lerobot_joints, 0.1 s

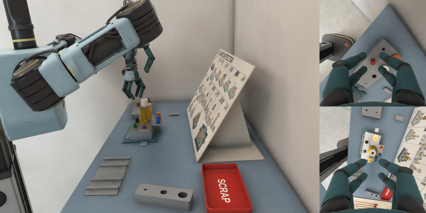R joints 115 8 -87 82 -67 99 -88, 419 39 264, 1 0 -100, 96 -27 1, 25, tips 19 -21 131, 19 21 131, -19 21 131, -19 -21 131. L joints 115 63 -122 98 -80 78 45, 485 341 81, 0 0 -100, 97 23 0, 26, tips 19 21 131, 19 -21 131, -19 -21 131, -19 21 131. Torso joints 672. Base. Camera 82 -861 423, 39 87 -31, 90 -43 -8
{"right_j1.pos": 115.0, "right_j2.pos": 8.1, "right_j3.pos": -87.4, "right_j4.pos": 82.2, "right_j5.pos": -66.7, "right_j6.pos": 98.9, "right_j7.pos": -87.6, "right_grip.pos": 23, "right_thumb_x.pos": 18.6, "right_thumb_y.pos": -20.9, "right_thumb_z.pos": 131.1, "right_index_x.pos": 18.6, "right_index_y.pos": 20.7, "right_index_z.pos": 131.0, "right_middle_x.pos": -18.6, "right_middle_y.pos": 20.7, "right_middle_z.pos": 131.0, "right_ring_x.pos": -18.6, "right_ring_y.pos": -20.7, "right_ring_z.pos": 131.0, "left_j1.pos": 114.7, "left_j2.pos": 62.8, "left_j3.pos": -122.3, "left_j4.pos": 97.8, "left_j5.pos": -80.5, "left_j6.pos": 78.4, "left_j7.pos": 44.5, "left_grip.pos": 23, "left_thumb_x.pos": 18.6, "left_thumb_y.pos": 20.9, "left_thumb_z.pos": 131.3, "left_index_x.pos": 18.6, "left_index_y.pos": -20.9, "left_index_z.pos": 130.9, "left_middle_x.pos": -18.6, "left_middle_y.pos": -20.9, "left_middle_z.pos": 130.9, "left_ring_x.pos": -18.6, "left_ring_y.pos": 20.9, "left_ring_z.pos": 130.9, "t1.pos": 671.9, "forward.pos": 0.0, "left.pos": 0.0, "turn_left.pos": 0.0}

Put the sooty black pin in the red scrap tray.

{"right_j1.pos": 112.6, "right_j2.pos": 5.6, "right_j3.pos": -86.1, "right_j4.pos": 82.6, "right_j5.pos": -68.8, "right_j6.pos": 98.4, "right_j7.pos": -106.7, "right_grip.pos": 23, "right_thumb_x.pos": 18.6, "right_thumb_y.pos": -21.1, "right_thumb_z.pos": 131.2, "right_index_x.pos": 18.6, "right_index_y.pos": 21.1, "right_index_z.pos": 131.1, "right_middle_x.pos": -18.6, "right_middle_y.pos": 21.1, "right_middle_z.pos": 131.1, "right_ring_x.pos": -18.6, "right_ring_y.pos": -21.1, "right_ring_z.pos": 131.1, "left_j1.pos": 114.7, "left_j2.pos": 62.8, "left_j3.pos": -122.3, "left_j4.pos": 97.8, "left_j5.pos": -80.5, "left_j6.pos": 78.4, "left_j7.pos": 44.5, "left_grip.pos": 23, "left_thumb_x.pos": 18.6, "left_thumb_y.pos": 21.1, "left_thumb_z.pos": 131.3, "left_index_x.pos": 18.6, "left_index_y.pos": -21.2, "left_index_z.pos": 131.0, "left_middle_x.pos": -18.6, "left_middle_y.pos": -21.2, "left_middle_z.pos": 131.0, "left_ring_x.pos": -18.6, "left_ring_y.pos": 21.2, "left_ring_z.pos": 130.9, "t1.pos": 671.9, "forward.pos": -0.1, "left.pos": 0.1, "turn_left.pos": 0.0}
